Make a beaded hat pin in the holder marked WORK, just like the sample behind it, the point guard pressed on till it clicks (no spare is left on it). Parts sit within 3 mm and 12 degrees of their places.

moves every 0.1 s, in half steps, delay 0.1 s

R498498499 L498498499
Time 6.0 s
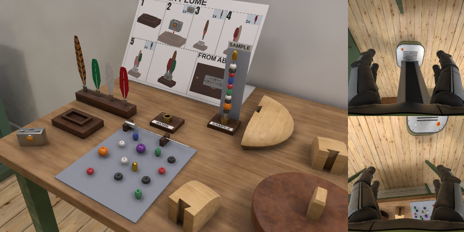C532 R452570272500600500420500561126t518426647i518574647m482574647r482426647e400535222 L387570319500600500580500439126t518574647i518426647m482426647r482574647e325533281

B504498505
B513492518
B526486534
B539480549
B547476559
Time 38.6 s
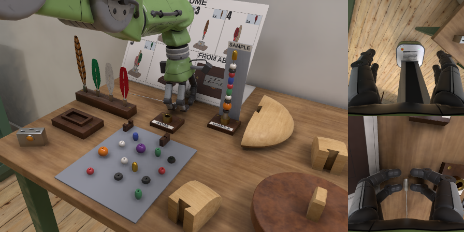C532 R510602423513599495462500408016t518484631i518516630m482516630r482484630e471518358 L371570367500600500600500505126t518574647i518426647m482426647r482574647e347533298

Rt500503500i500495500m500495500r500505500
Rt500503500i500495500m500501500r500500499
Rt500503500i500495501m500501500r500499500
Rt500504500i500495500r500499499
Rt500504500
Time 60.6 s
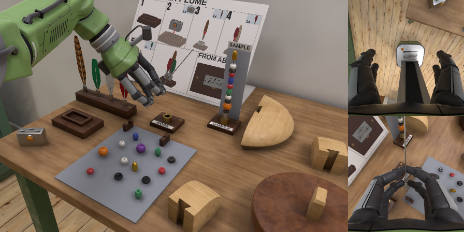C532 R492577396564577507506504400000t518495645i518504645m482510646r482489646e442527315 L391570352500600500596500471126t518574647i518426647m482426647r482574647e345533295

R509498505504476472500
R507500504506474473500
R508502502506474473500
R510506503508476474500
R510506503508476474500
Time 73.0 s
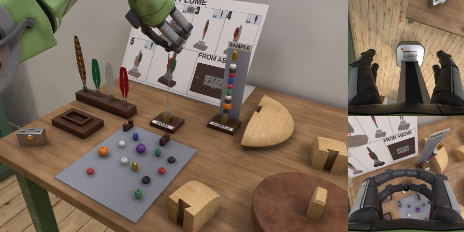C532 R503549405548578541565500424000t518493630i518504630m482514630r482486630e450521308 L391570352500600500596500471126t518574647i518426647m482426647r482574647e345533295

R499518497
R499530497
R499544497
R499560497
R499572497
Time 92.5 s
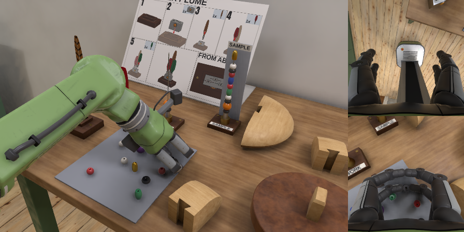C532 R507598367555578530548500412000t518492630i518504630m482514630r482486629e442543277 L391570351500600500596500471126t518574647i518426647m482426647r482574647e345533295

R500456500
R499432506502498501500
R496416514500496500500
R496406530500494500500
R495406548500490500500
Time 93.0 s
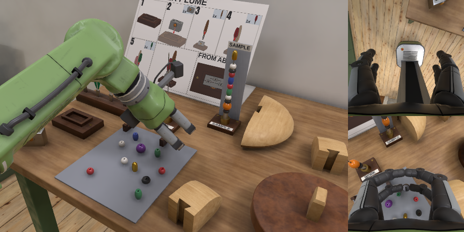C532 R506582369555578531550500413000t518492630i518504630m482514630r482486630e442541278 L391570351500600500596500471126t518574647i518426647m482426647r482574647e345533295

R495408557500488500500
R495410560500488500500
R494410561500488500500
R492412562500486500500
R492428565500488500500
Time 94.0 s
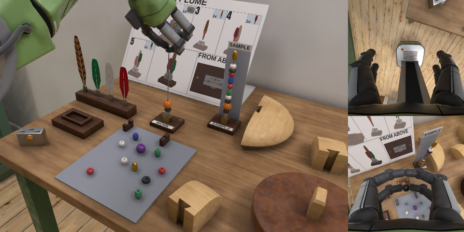C532 R504549401548578540564499423000t518492630i518504630m482514630r482486630e450522306 L391570352500600500596500471126t518574647i518426647m482426647r482574647e345533295

R497500510
hold
hold
hold
R499504497
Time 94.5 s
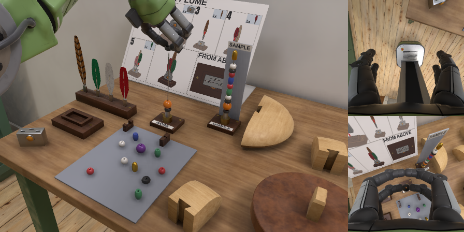C532 R503549405548578541565500424000t518492630i518504630m482514630r482486630e450521308 L391570351500600500596500471126t518574647i518426647m482426647r482574647e345533295

R501508498
R501512498
R499516497
R498530496
R499542497
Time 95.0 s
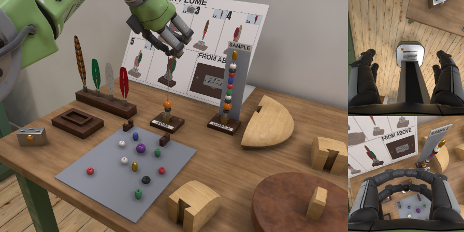C532 R503553405548578541565500424000t518492630i518504630m482514630r482486630e450522308 L391570352500600500596500471126t518574647i518426647m482426647r482574647e345533295

R498558499
R498572499e498518492 Le502502501
R499570497
R499560497
R498542496
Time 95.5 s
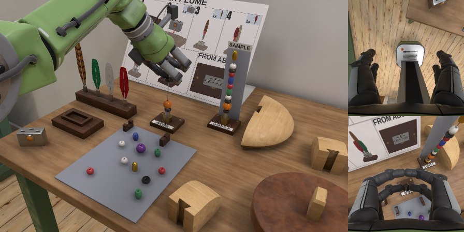C532 R503570405548578540565500424000t518492630i518504630m482514630r482486630e450526306 L391570352500600500596500471126t518574647i518426647m482426647r482574647e345533295

R498526496
hold
R498502499
R498498499
hold
hold
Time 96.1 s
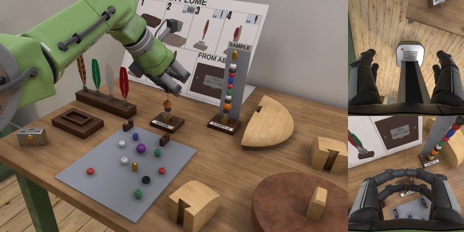C532 R503575405548578541565500424000t518492630i518504630m482514630r482486630e449529306 L391570351500600500596500471126t518574647i518426647m482426647r482574647e345533295

Rt500499499i500500498m500498499r500502499
Rt500492500i500510500m500504500r500497500
Rt500487502i500516501m500507501r500493501
Rt500488502i500516501m500508501r500492501
Rt500493501r500494501
Rt500497499
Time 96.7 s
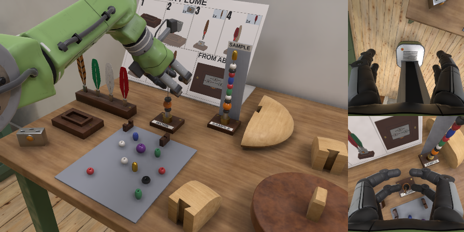C532 R503575405548578541565500424020t518481631i518517630m482519630r482481630e449529306 L391570351500600500596500471126t518574647i518426647m482426647r482574647e345533295

Rm500501500r500499500
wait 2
R498498496
R485498487
R469498473
R453502457
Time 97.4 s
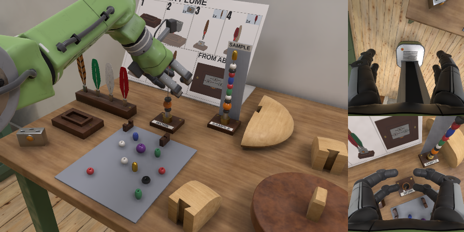C532 R502575404548578541565500424028t518478630i518522630m482522631r482478631e449529305 L391570352500600500596500471126t518574647i518426647m482426647r482574647e345533295

R443506446500502500500t500504500i500497500m500497500r500503500
R437526441500504500500t500503500i500498499m500497499r500503499
R440544440500506500500t500504499i500495498m500495498r500505498
R448552442500506500500t500499500i500500501m500499500r500500501
R456548449500506500500t500501499i500497499m500497499r500502499
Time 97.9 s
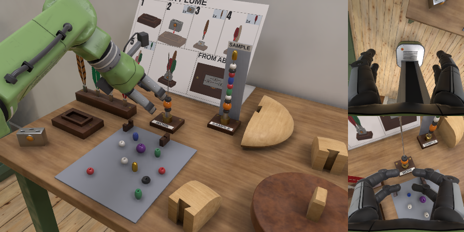C532 R489579392548578540564500423023t518481630i518520630m482520630r482480630e441537290 L391570351500600500596500471126t518574647i518426647m482426647r482574647e345533295

R464542458t500500501i500500501m500500501r500500501
R472534468498504499500t500501500i500498500m500498500r500502500
R481522477t500503499i500495498m500495498r500505498
R486512485t500501501i500500501m500500501r500500501
R493506492t500500501i500501501r500499501
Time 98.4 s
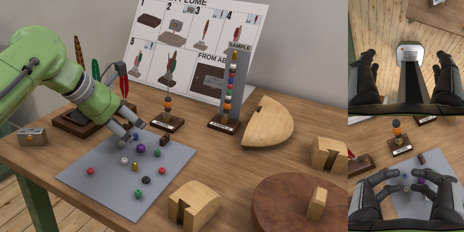C532 R479590381551577538560500420020t518482630i518518630m482517630r482482630e437541280 L391570351500600500596500471126t518574647i518426647m482426647r482574647e346533295

R498502496t500499501
hold
Rm500501500
R498500499e501512503
R498510499e501514503
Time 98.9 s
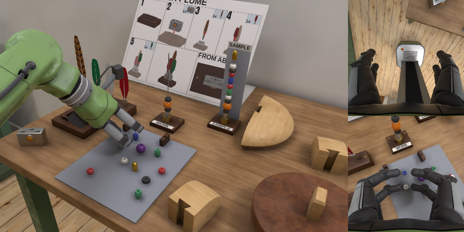C532 R478591379551578538560500420019t518482631i518518631m482517631r482482631e437542279 L391570352500600500596500471126t518574647i518426647m482426647r482574647e346533295

R498522499e501510503
R500522500e501502503
R499520497t500503500i500497500m500497500r500503500
R498514499502500501500t500505500i500495500m500495500r500505500
R498510499t500505500m500495500r500505500
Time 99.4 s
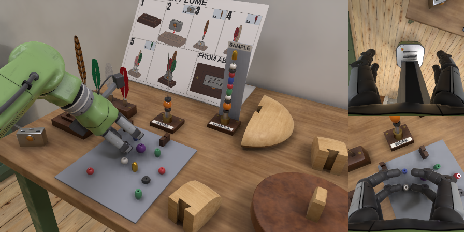C532 R478596380551578538560500420019t518483631i518517631m482517631r482483631e437544279 L391570352500600500596500471126t518574647i518426647m482426647r482574647e346533295

R501504498t500504500i500495500m500495500r500505500
Rt500503500i500495500m500499500r500501500
R499500497t500503500i500495500
Rt500503500i500495500
Rt500504500i500495500
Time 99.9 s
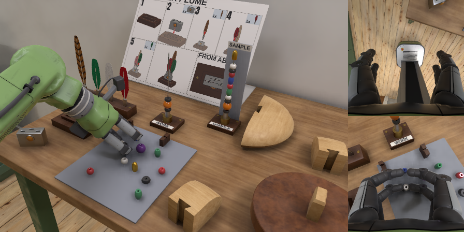C532 R478597380550578538560500420005t518489631i518510631m482514631r482486631e437544279 L391570351500600500596500471126t518574647i518426647m482426647r482574647e346533295

Rt500504500i500495500
R498496499t500504500i500497500
R499480497t500499499i500499499m500498499r500502499
R501460498t500501498i500496497m500495498r500505498
R505434503
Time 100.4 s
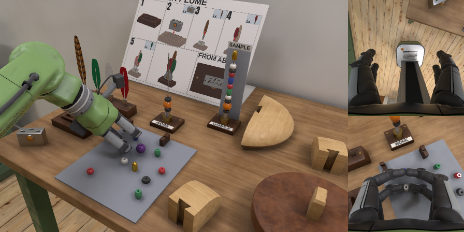C532 R478595380550578538560500420000t518492631i518506631m482514631r482486631e437544279 L391570352500600500596500471126t518574647i518426647m482426647r482574647e346533295

R508416509m500495498r500505498
R520408521500498500500t500502499i500496498
R531406530
R537406535498496499500
R540408539498496499500
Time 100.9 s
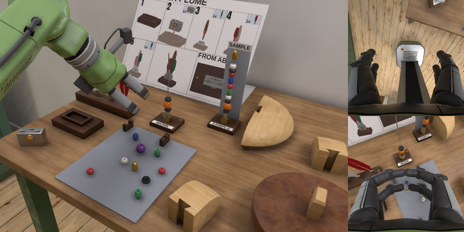C532 R483572385550578539561501421000t518492630i518505630m482513631r482487631e439538284 L391570351500600500596500471126t518574647i518426647m482426647r482574647e346533295

R541410540500496500500
R541412540500496500500
R543428541500496500500
R547446546500496500500
R544470544
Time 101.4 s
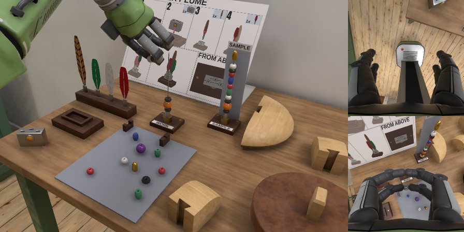C532 R495551397548578540564500423000t518492630i518505630m482513631r482487631e445527299 L391570351500600500596500471126t518574647i518426647m482426647r482574647e346533295

R539488536
R527498525503498499500
R517500514
R506500506
hold
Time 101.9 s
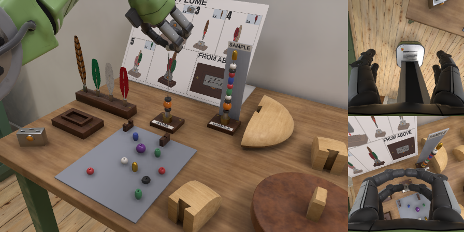C532 R503549405548578541565500424000t518492630i518505630m482513631r482487631e450521308 L391570352500600500596500471126t518574647i518426647m482426647r482574647e346533295

hold
hold
R499504497
R498506496
R498510496
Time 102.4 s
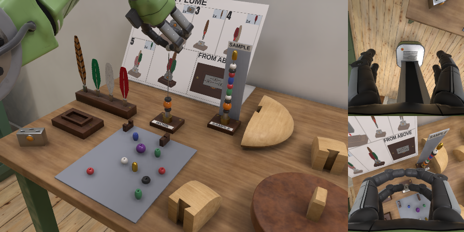C532 R503549405548578541565500424000t518492630i518505630m482513631r482487631e450522308 L391570352500600500596500471126t518574647i518426647m482426647r482574647e346533295

R498510499
R498516499
R499522497
R498536496
R498550499
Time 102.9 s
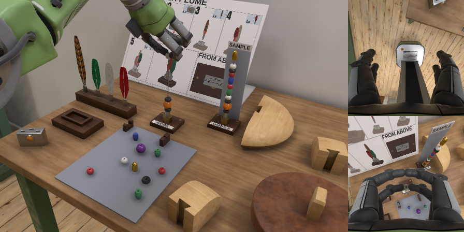C532 R503554405548578541565500424000t518492630i518505630m482513631r482487631e450523307 L391570351500600500596500471126t518574647i518426647m482426647r482574647e346533295

R498562499
R499568497
R498562496
R498550496
R499532497m500496498r500504498
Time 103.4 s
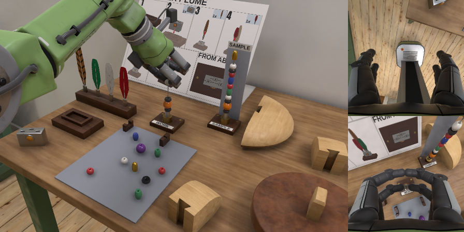C532 R503571405548578541565500424000t518492630i518505630m482513631r482487631e449529306 L391570352500600500596500471126t518574647i518426647m482426647r482574647e346533295

R499520497
R498510499
R498502499
hold
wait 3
R499496497
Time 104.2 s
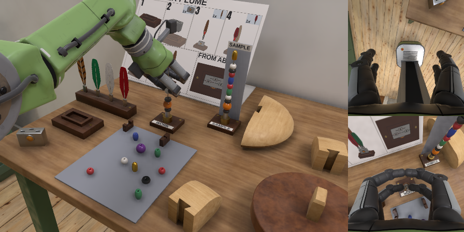C532 R503575405548578541565500424000t518492630i518505630m482513631r482487631e449531305 L391570352500600500596500471126t518574647i518426647m482426647r482574647e346533295

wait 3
Rt500501499i500498498m500497498r500503498
Rt500496500i500505500m500501499r500499499
Rt500490502i500513501m500506500r500494500
Rt500489501i500515501m500507500r500493500
Rm500507500r500493500
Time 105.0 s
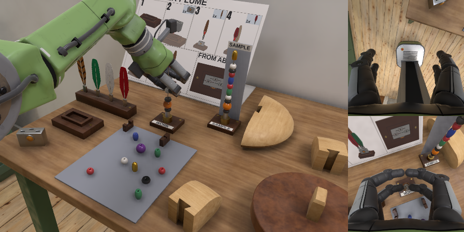C532 R503575405548578541565500424004t518488631i518509630m482514630r482486630e449531305 L391570352500600500596500471126t518574647i518426647m482426647r482574647e346533295

Rt500496499i500506500m500504500r500496500
Rm500501500r500499500
hold
hold
hold
R491498492500502500500
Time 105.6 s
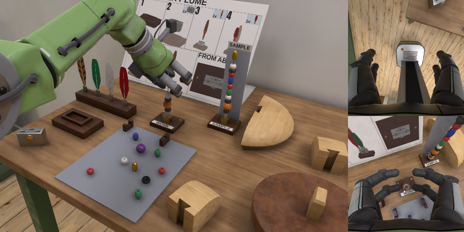C532 R503575405548578541565500424024t518480630i518520631m482520630r482480630e449531305 L391570352500600500596500471126t518574647i518426647m482426647r482574647e346533295

R475498479500504500500
R459500460500506500500t500502500i500498500m500499500r500501500
R446502438500510500500t500504499i500495498m500496499r500504499
R454510420500512500500t500501500i500499500m500499500r500501500
R474520404498516499500t500502499i500497498m500497499r500504499
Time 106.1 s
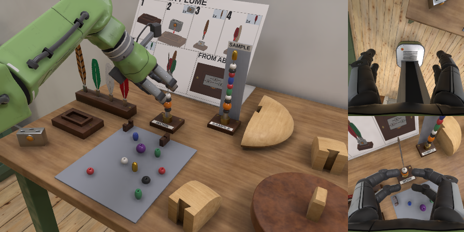C532 R495575397549578539562501421021t518482630i518519631m482519630r482481630e445535298 L391570352500600500596500471126t518574647i518426647m482426647r482574647e346533295

R491528396498518499500t500500501i500500501m500500501r500500501
R498532392500518500500t500501499i500497499m500498499r500502499
R501534394500518500500t500500501i500501501m500500501r500499501
R501532394498518499500
R500532396497516501500m500501501
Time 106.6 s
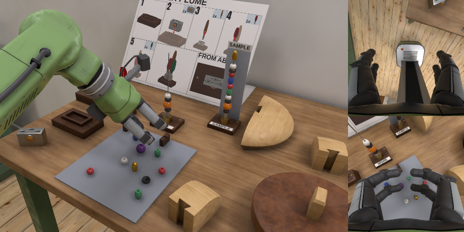C532 R492583367555577531548501412017t518483630i518516630m482517630r482483630e439542275 L391570351500600500596500471126t518574647i518426647m482426647r482574647e346533295

R500528401497516501500
R499524414498514499500
R499522430498512499500
R500516449498510499500
R501510466
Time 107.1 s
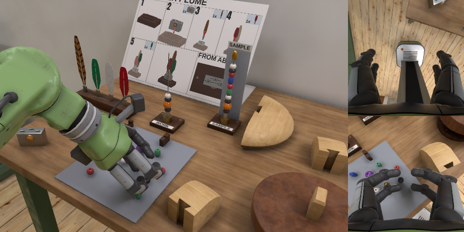C532 R492590344558578524537500407019t518483631i518517630m482517631r482483631e434544257 L391570351500600500596500471126t518574647i518426647m482426647r482574647e346533295

R500506479500504500500
R499502490
hold
hold
R501510498
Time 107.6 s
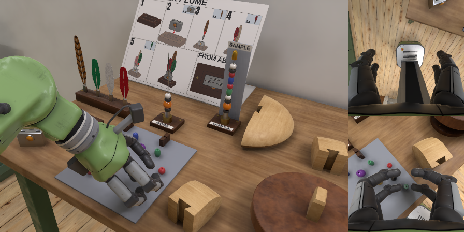C532 R492591341559578522535500406019t518483631i518517630m482517631r482483631e433544253 L391570352500600500596500471126t518574647i518426647m482426647r482574647e346533295

R501522498
R501526498
R499522497t500503500i500497500m500497500r500503500
R498516499t500505500i500495500m500495500r500505500
R498510499t500505500m500495500r500505500
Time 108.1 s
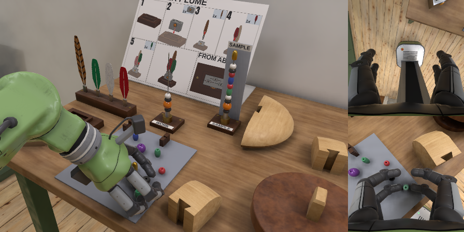C532 R492597341559578522535500406016t518484631i518516630m482516631r482484631e433545253 L391570352500600500596500471126t518574647i518426647m482426647r482574647e346533295

Rt500504500i500495500m500495500r500505500
Rt500503500i500495500m500500499r500501500
Rt500503500i500495501m500500499
Rt500503499i500495500m500500499r500500499
Rt500504500i500495500
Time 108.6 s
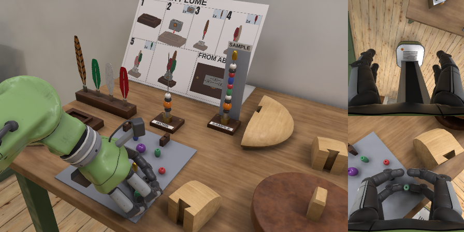C532 R492598341559578522535500406003t518490631i518509631m482514631r482486631e433545253 L391570351500600500596500471126t518574647i518426647m482426647r482574647e346533295

Rt500504500i500496500
Rt500504500i500497500
R498488499t500500499i500498498m500498499r500502499
R498470499t500501498i500495496m500495498r500505498
R501448503t500501497i500494495r500506497
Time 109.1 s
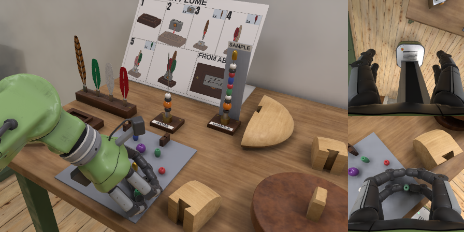C532 R492596341559578522535500406000t518493631i518506631m482514630r482486631e433545253 L391570352500600500596500471126t518574647i518426647m482426647r482574647e346533295

R503430511500498500500t500503498i500494497m500495498
R505422531498494499500m500495498
R509426556498490499500r500505498
R513432574500488500500e519478567 Le500502500
R515436582500486500500
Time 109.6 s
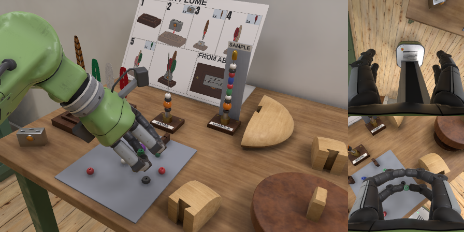C532 R493580348558578524539500408000t518493630i518505630m482513630r482487630e435542260 L391570351500600500596500471126t518574647i518426647m482426647r482574647e346533295

R515440582500484500500
R513440581502484501500
R513438581502484501500
R513438581500484500500
R513438581501486498500
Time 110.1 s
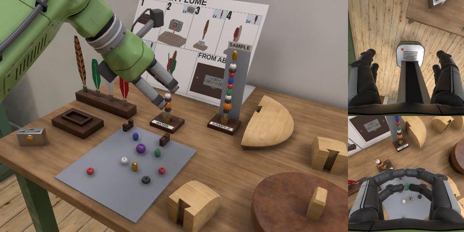C532 R498562373553578532553500415000t518493630i518505630m482513630r482487630e441535280 L391570351500600500596500471126t518574647i518426647m482426647r482574647e346533295

R515440582503486499500
R513450581502486501500
R512464579502488501500
R513478570503490499500
R510490559503492499500
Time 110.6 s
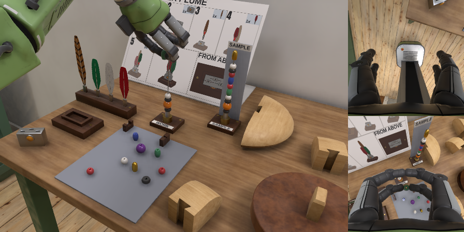C532 R501550393549578538561500421000t518493630i518505630m482513630r482487630e448525300 L391570352500600500596500471126t518574647i518426647m482426647r482574647e346533295

R505496542502494501500
R503500527
R502502513501498498500
R500500504
R498498499
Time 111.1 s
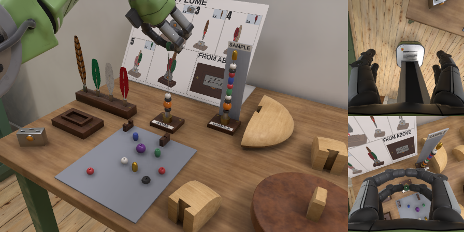C532 R503549405548578540565499424000t518493630i518505630m482513630r482487630e450521308 L391570352500600500596500471126t518574647i518426647m482426647r482574647e346533295

hold
hold
R498504499
R498510499
R499514497
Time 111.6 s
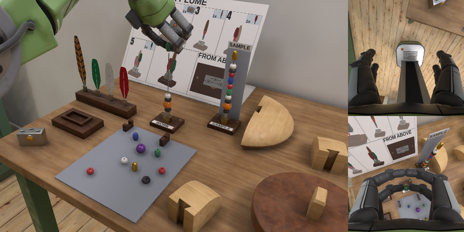C532 R503550405548578541565500424000t518493630i518505630m482513630r482487630e450521308 L391570351500600500596500471126t518574647i518426647m482426647r482574647e346533295

R499516497
R499528497
R499542497
R499560497
R498572499
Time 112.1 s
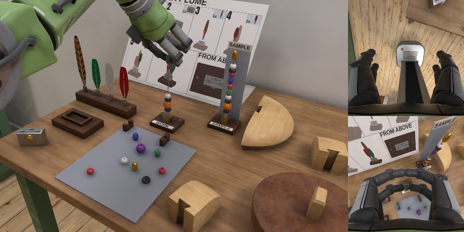C532 R503558405548578541565499424000t518493630i518505630m482513630r482487630e450524307 L391570351500600500596500471126t518574647i518426647m482426647r482574647e346533295

R498570499
R498558496
R498542496
R499526497
R498510499
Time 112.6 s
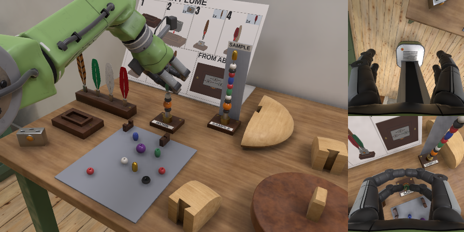C532 R503574405548578540565499424000t518493630i518505630m482513630r482487630e449530306 L391570352500600500596500471126t518574647i518426647m482426647r482574647e346533295

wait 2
R499498497
Rt500502499
Rt500499499i500500498m500498498r500502498
Rt500492501i500508500m500503500r500497500
Rt500488502i500514500m500506500r500494500
Rt500490501i500513501m500506501r500493501
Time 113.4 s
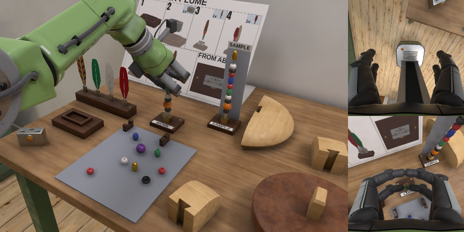C532 R503575405548578541565500424000t518492630i518505630m482513630r482487630e449530306 L391570352500600500596500471126t518574647i518426647m482426647r482574647e346533295

Ri500509501
Rr500498500
hold
R496498495
R485498487
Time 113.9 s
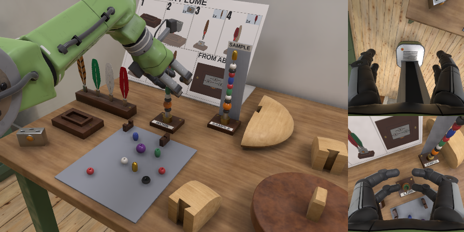C532 R503575405548578541565500424023t518481631i518519631m482520631r482480630e449530306 L391570352500600500596500471126t518574647i518426647m482426647r482574647e346533295

R471498474
R453500457
R441504443t500502500i500499500m500498500r500502500
R438514432
R440524424
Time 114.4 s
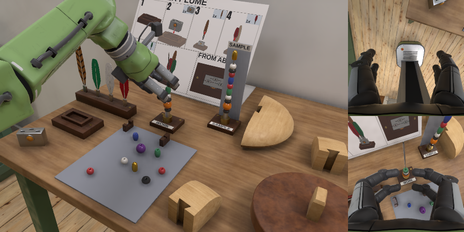C532 R494575396548578541565500424022t518481631i518519631m482520631r482481630e444535296 L391570352500600500596500471126t518574647i518426647m482426647r482574647e346533295

R442532420i500499500
R445534420
R445536420
R447534421
R450532427
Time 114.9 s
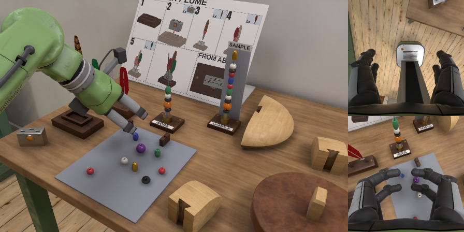C532 R478583376548577541565500424019t518482631i518518630m482518631r482482630e437542274 L391570351500600500596500471126t518574647i518426647m482426647r482574647e346533295

R455528435
R462524446
R470518455
R479512469
R487508479
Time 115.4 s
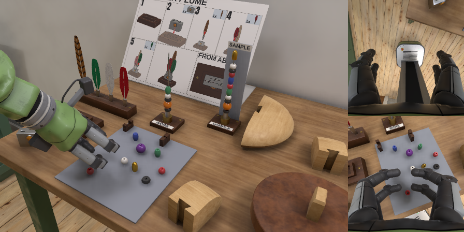C532 R467590360548577541565500424019t518482631i518518630m482518631r482482630e434544257 L391570351500600500596500471126t518574647i518426647m482426647r482574647e346533295

hold
R498502496
hold
hold
R500510500
